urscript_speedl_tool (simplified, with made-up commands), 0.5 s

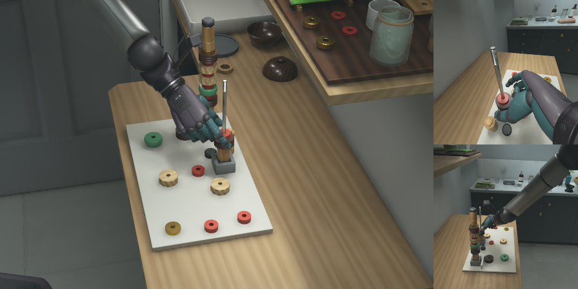R 19 947 1247, 63 77 13, 21 0 -98, 44, tips 15 7 125, 15 88 125, 6 44 70, -10 40 61, -22 40 56. Base. Camera 1061, 0 62 79, 100 -1 0

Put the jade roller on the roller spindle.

speedl(in_tool([-0.032, -0.007, -0.027, 0.00, 0.00, 0.00]), a=5)
rq_move(137)
set_thumb([0.000, 0.002, 0.000])
set_index([0.000, -0.002, 0.000])
set_middle([0.000, 0.000, 0.004])
set_ring([0.000, 0.002, 0.005])
set_little([0.001, 0.000, 0.005])
set_base([0.000, 0.000, 0.000])
